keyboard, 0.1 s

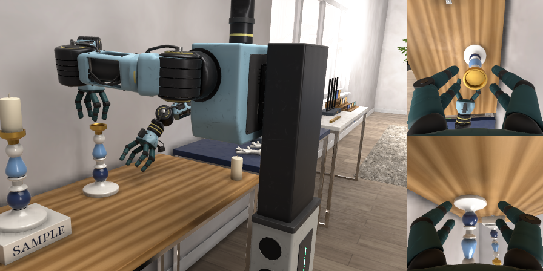R -251 401 1251, -48 73 -49, 72 1 -69, 78, tips 19 -47 131, 19 47 131, -19 47 131, -19 -47 131. L -365 208 1156, 0 100 0, -80 -1 61, 56, tips 19 36 131, 19 -36 131, -19 -36 131, -19 36 131. Base. Camera 485, 1 23 97, 100 -3 0

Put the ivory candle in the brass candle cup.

R> d21 r4 w5 i1 l1 L> a14 s21 thumb -1 0 0
